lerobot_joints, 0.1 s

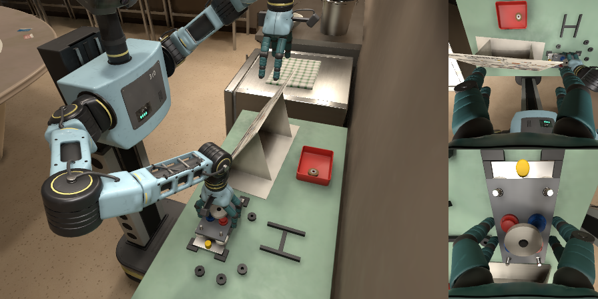R joints 101 50 -112 116 90 -74 -116, 418 -176 45, 0 0 -100, -100 -1 0, 87, tips 18 -51 131, 19 52 132, -19 52 132, -19 -51 132. L joints 126 14 -91 57 -63 115 -41, 491 88 401, 0 0 -100, 0 -100 0, 112, tips 19 66 131, 19 -66 131, -19 -66 131, -19 66 131. Torso joints 654. Base. Camera 640 -609 729, -30 68 -67, 93 37 -5
{"right_j1.pos": 100.5, "right_j2.pos": 50.0, "right_j3.pos": -112.1, "right_j4.pos": 116.3, "right_j5.pos": 89.8, "right_j6.pos": -74.3, "right_j7.pos": -115.7, "right_grip.pos": 78, "right_thumb_x.pos": 18.3, "right_thumb_y.pos": -51.2, "right_thumb_z.pos": 131.2, "right_index_x.pos": 18.6, "right_index_y.pos": 51.8, "right_index_z.pos": 131.6, "right_middle_x.pos": -18.6, "right_middle_y.pos": 51.8, "right_middle_z.pos": 131.7, "right_ring_x.pos": -18.6, "right_ring_y.pos": -51.2, "right_ring_z.pos": 131.6, "left_j1.pos": 126.3, "left_j2.pos": 13.9, "left_j3.pos": -91.0, "left_j4.pos": 56.7, "left_j5.pos": -63.1, "left_j6.pos": 114.9, "left_j7.pos": -41.4, "left_grip.pos": 100, "left_thumb_x.pos": 18.6, "left_thumb_y.pos": 66.1, "left_thumb_z.pos": 131.0, "left_index_x.pos": 18.6, "left_index_y.pos": -66.1, "left_index_z.pos": 131.0, "left_middle_x.pos": -18.6, "left_middle_y.pos": -66.1, "left_middle_z.pos": 131.0, "left_ring_x.pos": -18.6, "left_ring_y.pos": 66.1, "left_ring_z.pos": 131.0, "t1.pos": 654.4, "forward.pos": 0.0, "left.pos": 0.0, "turn_left.pos": 0.0}

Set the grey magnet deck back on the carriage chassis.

{"right_j1.pos": 102.8, "right_j2.pos": 50.7, "right_j3.pos": -110.2, "right_j4.pos": 117.0, "right_j5.pos": 92.6, "right_j6.pos": -77.1, "right_j7.pos": -116.1, "right_grip.pos": 90, "right_thumb_x.pos": 18.3, "right_thumb_y.pos": -58.7, "right_thumb_z.pos": 131.2, "right_index_x.pos": 18.6, "right_index_y.pos": 58.9, "right_index_z.pos": 131.6, "right_middle_x.pos": -18.6, "right_middle_y.pos": 59.3, "right_middle_z.pos": 131.7, "right_ring_x.pos": -18.6, "right_ring_y.pos": -57.7, "right_ring_z.pos": 131.6, "left_j1.pos": 126.3, "left_j2.pos": 13.9, "left_j3.pos": -91.0, "left_j4.pos": 56.8, "left_j5.pos": -63.1, "left_j6.pos": 114.9, "left_j7.pos": -41.4, "left_grip.pos": 100, "left_thumb_x.pos": 18.6, "left_thumb_y.pos": 66.1, "left_thumb_z.pos": 131.0, "left_index_x.pos": 18.6, "left_index_y.pos": -66.1, "left_index_z.pos": 131.0, "left_middle_x.pos": -18.6, "left_middle_y.pos": -66.1, "left_middle_z.pos": 131.0, "left_ring_x.pos": -18.6, "left_ring_y.pos": 66.1, "left_ring_z.pos": 131.0, "t1.pos": 654.5, "forward.pos": 0.0, "left.pos": 0.0, "turn_left.pos": 0.0}
